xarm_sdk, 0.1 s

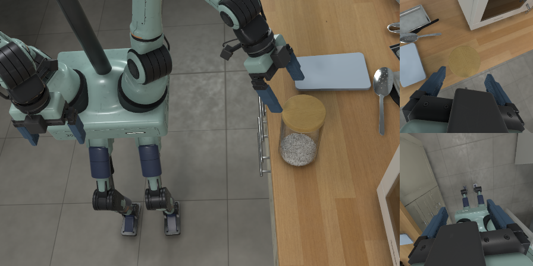R 295 34 257, 0 0 -100, 0 -100 0, 94. L 180 529 233, 27 44 -86, 84 -54 -1, 94. Camera 818 424 1021, -56 -9 -82, -2 100 -10
right.set_servo_cartesian([295.4, 33.6, 257.0, -180.0, 0.0, 0.0])
right.set_gripper_position(850)
left.set_servo_cartesian([180.0, 528.6, 233.1, -179.3, -30.8, 57.2])
left.set_gripper_position(850)

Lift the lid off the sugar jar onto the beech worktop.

left.set_servo_cartesian([177.6, 534.3, 231.8, -180.0, -32.1, 59.3])
